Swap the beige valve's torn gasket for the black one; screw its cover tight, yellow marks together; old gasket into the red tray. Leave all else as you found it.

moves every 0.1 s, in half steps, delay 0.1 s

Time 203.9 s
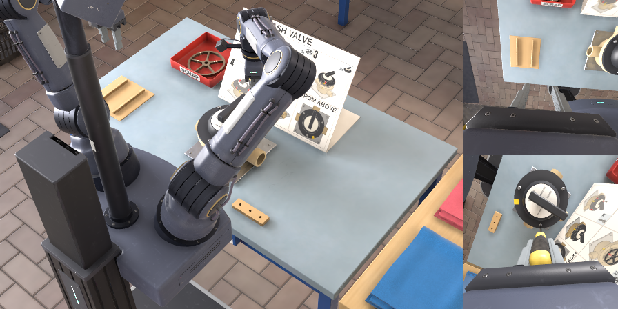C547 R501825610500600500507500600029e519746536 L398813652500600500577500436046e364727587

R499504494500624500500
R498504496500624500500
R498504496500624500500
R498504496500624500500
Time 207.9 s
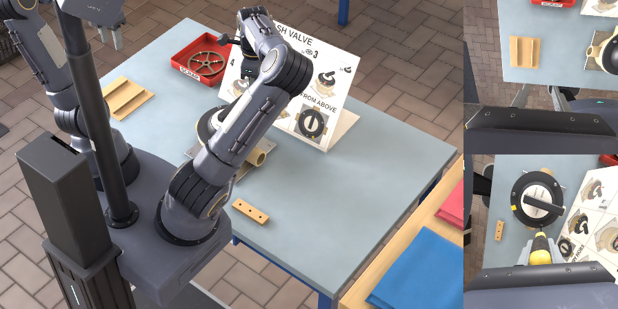C547 R501824609500600500527500596029e518745536 L398813652500600500577500436046e364727586

R500500500502376501500
R500500500502378501500
R497498500500386500500
R497498498500426500500
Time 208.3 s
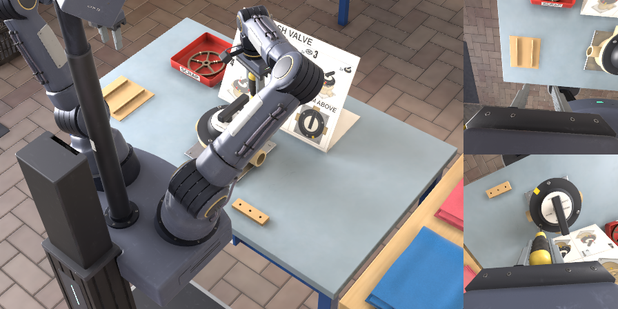C547 R501824610499600500443500582029e523751536 L399813652500600500577500436046e363727586

hold
R500498497
R500498497500500500500
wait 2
R500500500
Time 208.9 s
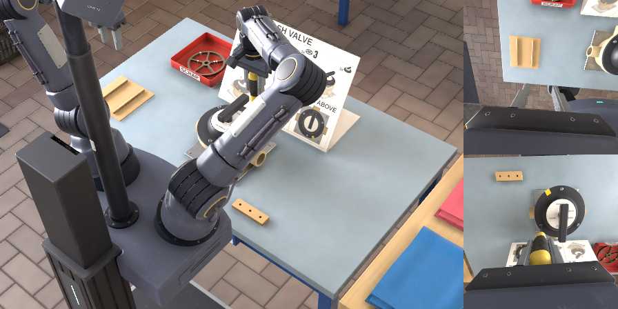C547 R500824610500600500419500559029e525753537 L398813652500600500577500436046e363727586

R502502501
R502506501
R501510498501508498500
R500506497501548498500
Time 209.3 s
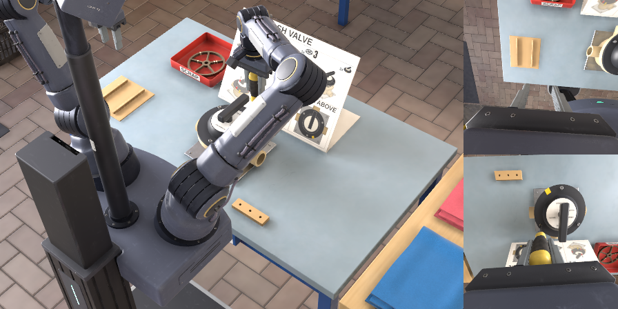C547 R501825610500600499420500560029e525753537 L398813652500600500577500436046e363727586

R501504496500594500500e485484497
R501504496500618500500
R501504496500622500500
R499504494500622500500
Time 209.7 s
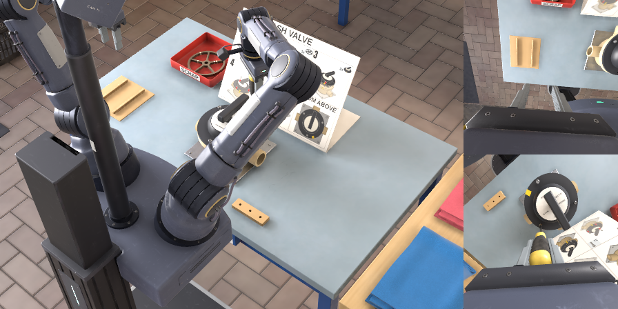C547 R501826610500600500475500597029e522750537 L398813652500600500577500436046e364728586

R498504496500622500500
R498504496500626500500e477480501
R498504496500624500500
R498504496501622498500
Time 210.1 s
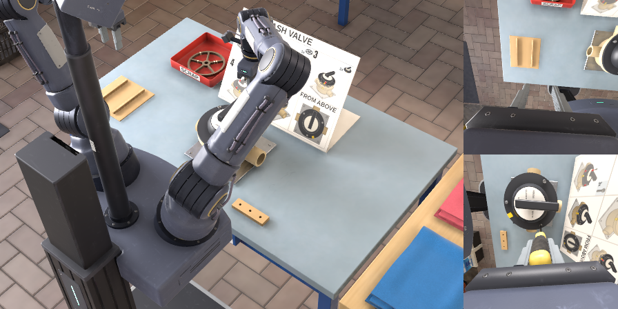C547 R501826609500600500559500580029e516744536 L398813652500600500577500436046e364727587

R497504498501622498500
R497504498501626498500
R497504498501624498500
R498504499501622498500
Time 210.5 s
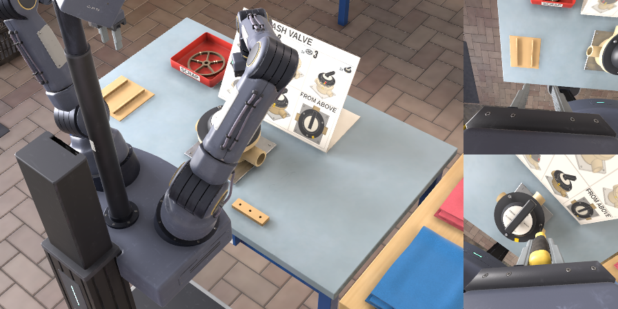C547 R500826609500600500600500505029e510740536 L398813652500600500577500436046e364727587

R498504499501626498500e478488504
R498504499501626498500
R498504499501624498500
R500504500501622498500
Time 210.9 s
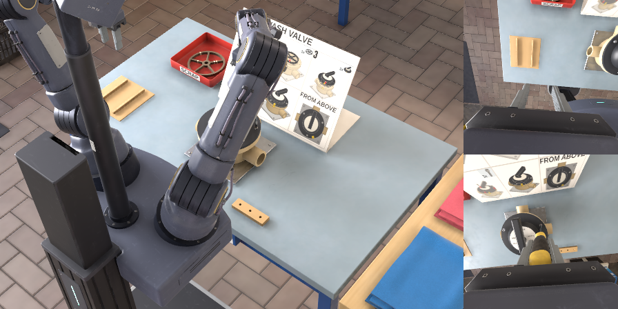C547 R500826609500600500566500425029e505737537 L398813652500600500577500436046e364727587

R500504500501624498500
R500504500501624498500
R500504500501624498500
R502504501501622498500
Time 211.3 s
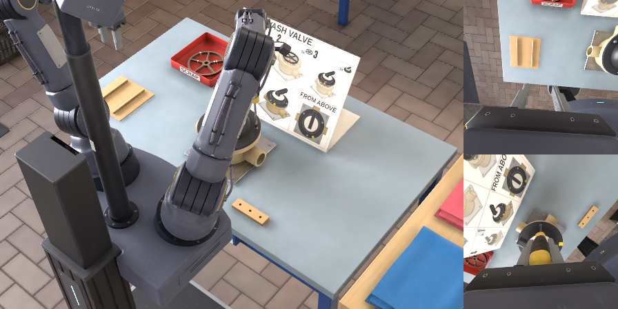C547 R499826610500600500493500400029e499735539 L398813652500600500577500436046e364727587

R503504500500614500500
R501504498500572500500
R500504497501528498500
hold
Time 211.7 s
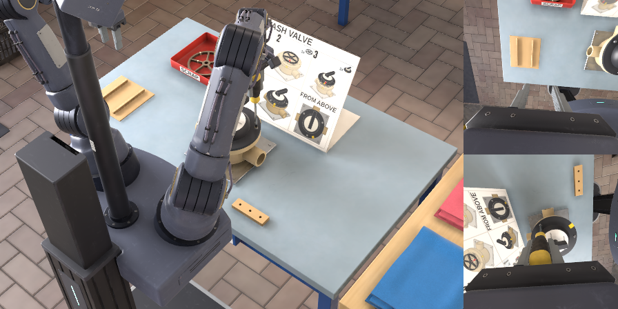C547 R500826610500600499426499432029e493733540 L398813652500600500577500436046e364727587

hold
R501496498
R500488497500492500500
R500488497500452500500
R498494496503406500500e527506490
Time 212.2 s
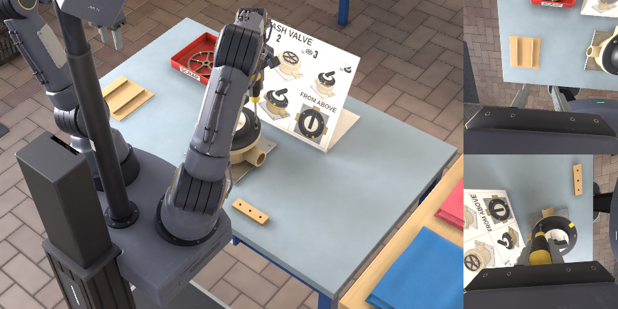C547 R500825610500600499427499431029e493733540 L399813652500600500577500436046e364727587

R499498494502384501500
R499498494500380500500
R499498494500380500500
R499498494500376500500
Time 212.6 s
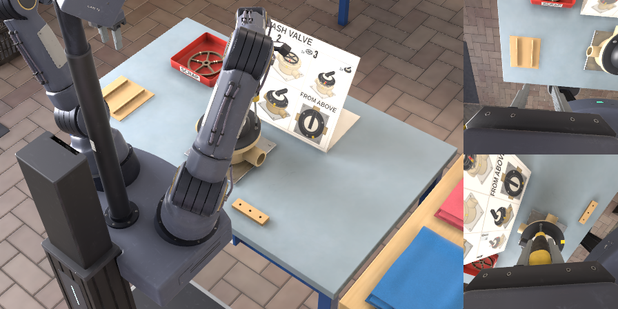C547 R500824610500600500495500400029e498734538 L398813652500600500577500436046e363727586

R502498494500376500500
R502498497500380500500
R502500497500376500500
R502500497500378500500e532518496
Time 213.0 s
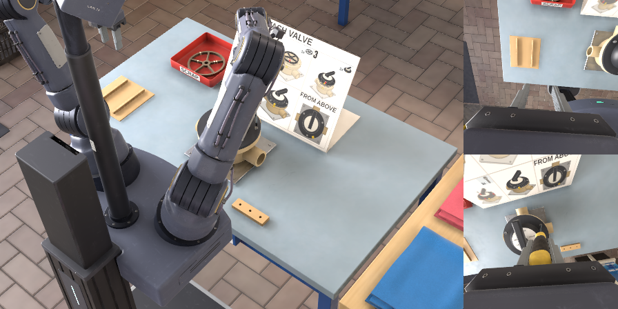C547 R500824609500600500575500434029e504736537 L398813652500600500577500436046e363727586

R501498496500378500500
R502498497500380500500
R502498497500376500500
R503500500500378500500
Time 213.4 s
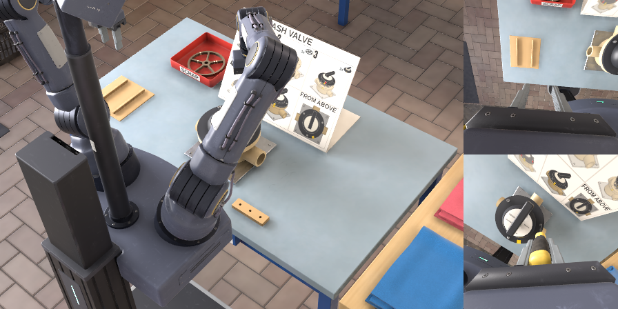C547 R500824609500600500599500517029e510740536 L398813652500600500577500436046e363728586

R502498501500378500500
R500498500500376500500e533526502
R501498498500378500500
R501500498500380500500
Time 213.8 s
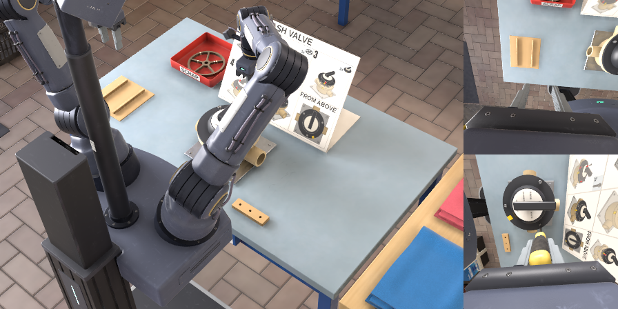C547 R501824610500600500548500588029e516744536 L398813652500600500577500436046e363728586

R499498502502376501500
R499498502502378501500
R498500499500378500500
R498500499500388500500e525530506
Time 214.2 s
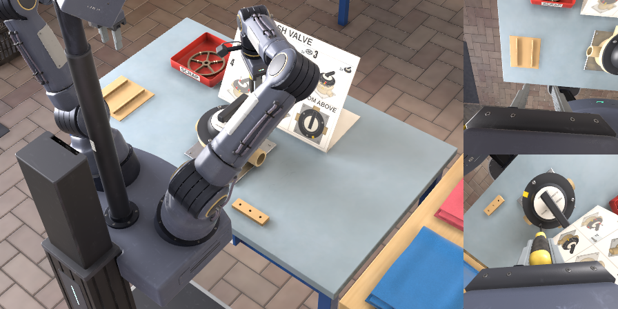C547 R501824610500600500461500592029e522749536 L398813652500600500577500436046e363728586

R498498499500426500500
hold
hold
hold
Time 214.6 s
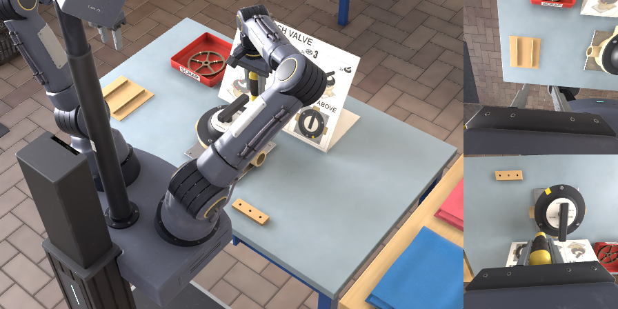C547 R501824610500600499419500559029e525753537 L399813652500600500577500436046e363728586

R498502499
R498504499
R500508497500498500500
R500510497500506500500
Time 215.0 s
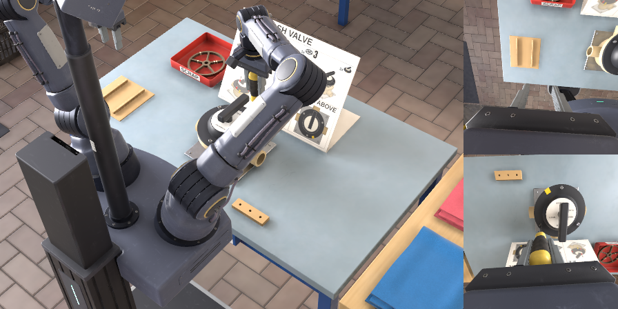C547 R501825611500600500419500559029e525753537 L398813652500600500577500436046e363728586

R500506497500550500500
R501506496501596498500
R501506496501616498500
R501504496500624500500
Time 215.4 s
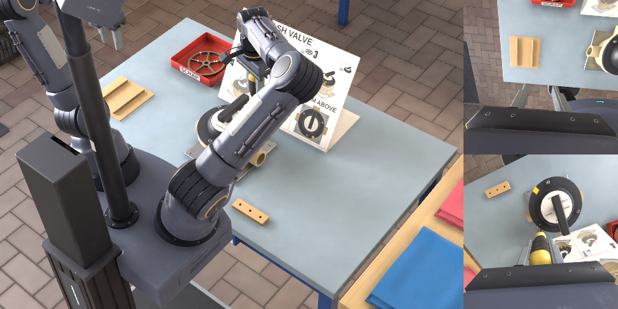C547 R501826610500600500453500588029e523751537 L398813652500600500577500436046e363728586

R499504494500624500500e480478498
R499504494501624498500
R498504496501624498500
R498504496500626500500
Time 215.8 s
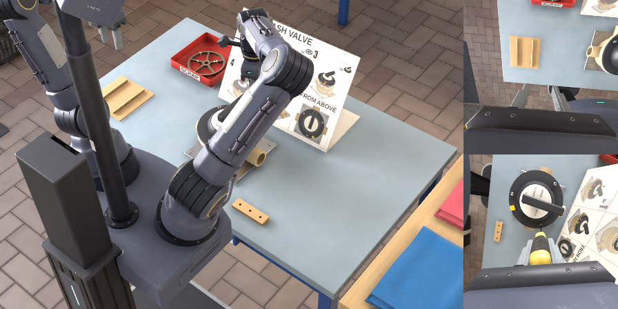C547 R501826609500600500539500592029e518746536 L398813652500600500577500436046e364727587

R498504496500624500500
R497504498500622500500
R497504498501624498500
R497504498501624498500e476486502
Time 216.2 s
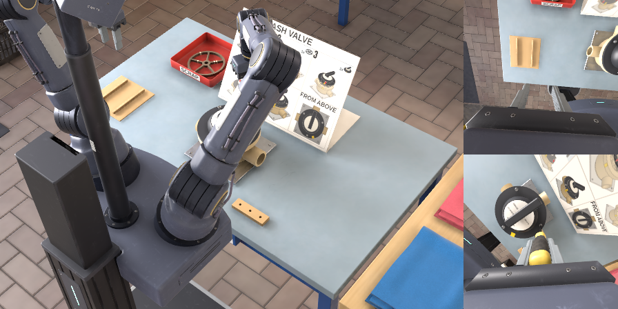C547 R500826609500600499596500527029e512741536 L398813652500600500577500436046e364727587

R497504498503624500500
R498504499503626500500
R497504500500624500500
R497504500500626500500
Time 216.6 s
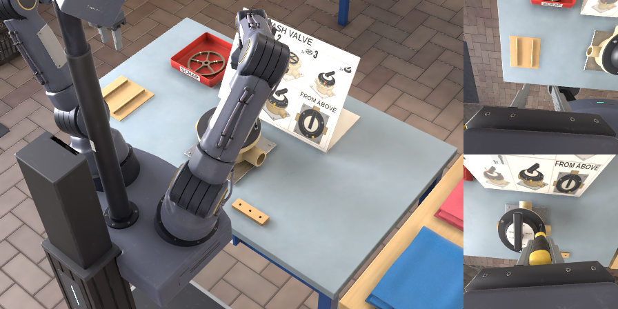C547 R500826609500600500581500442029e506738537 L398813652500600500577500436046e364727587

R497504500501624498500
R498504499501624498500
R500504500501622498500
R500504500500624500500
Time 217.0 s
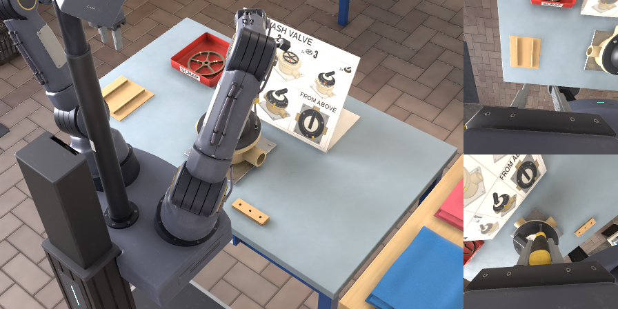C547 R499826610500600499505499400029e499735539 L398813652500600500577500436046e364727587

R502504501500622500500e477494508
R500504500501616498500
R501504498501576498500
R500504497
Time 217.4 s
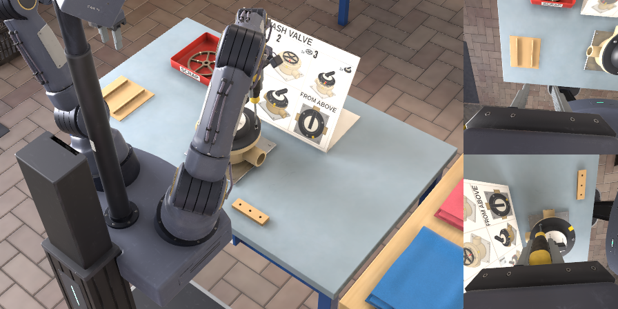C547 R500826610500600499429500429029e494733540 L398813652500600500577500436046e364728587

R500504497502506501500
hold
hold
R500496497
R500490497500492500500
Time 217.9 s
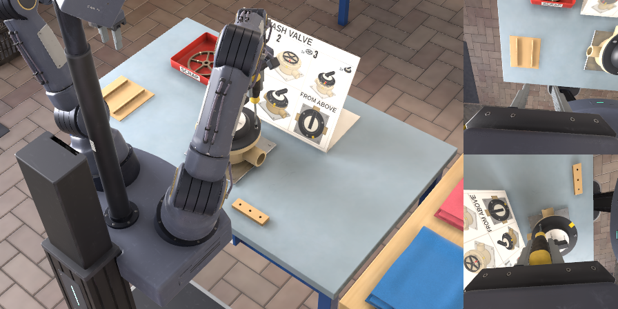C547 R500826610500600499426500433029e493733540 L398813652500600500577500436046e364727587

R500488497500450500500
R498494496500406500500
R499498494502384501500
R499498494502380501500
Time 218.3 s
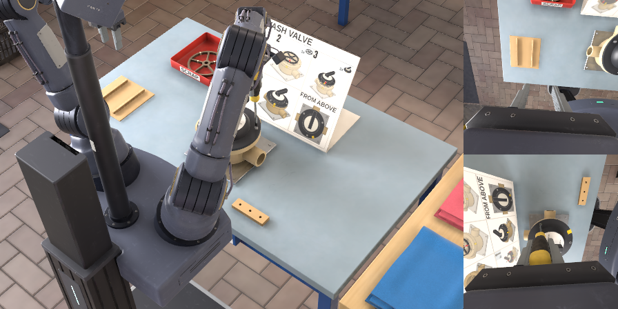C547 R500825610500600499454500411029e495733539 L398813652500600500577500436046e363728586

R499498494500380500500
R499498494500376500500
R501498496500376500500e535514493
R502498497500380500500
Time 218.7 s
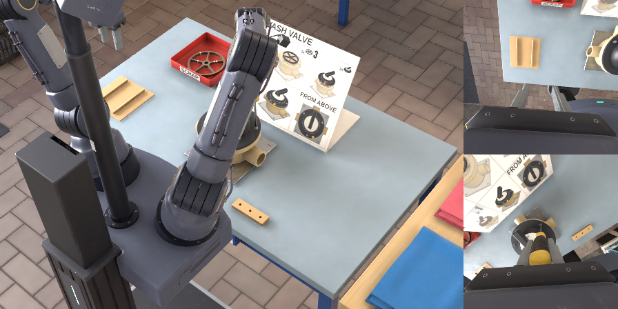C547 R499825610500600500540500408029e501735537 L398813652500600500577500436046e363728586

R502500497500378500500
R501498496500376500500
R501498496500378500500
R502500497500380500500
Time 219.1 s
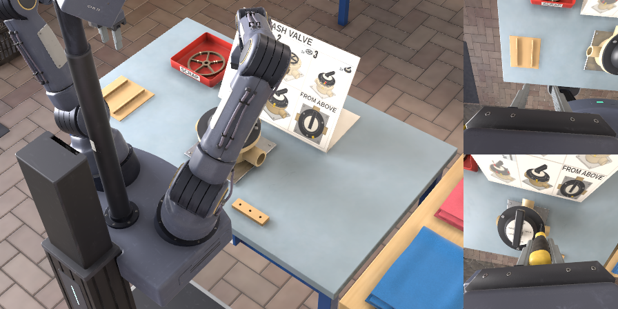C547 R500824609500600500596500474029e507738536 L398813652500600500577500436046e363728586

R503500500500380500500
R503498500500378500500
R501498498500378500500e533524499
R501498498500378500500
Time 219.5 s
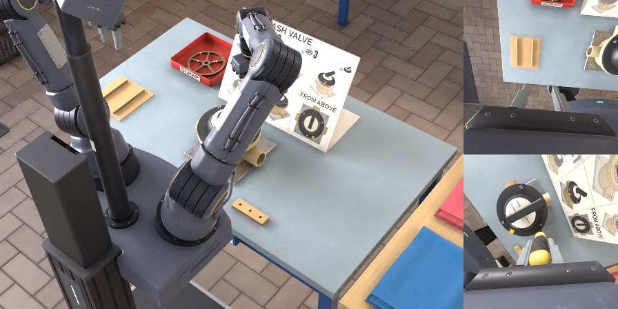C547 R500825609500600500588500548029e512741536 L398813652500600500577500436046e363728586

R502498501502380501500
R500498500502378501500
R500500500500376500500
R498500499500376500500
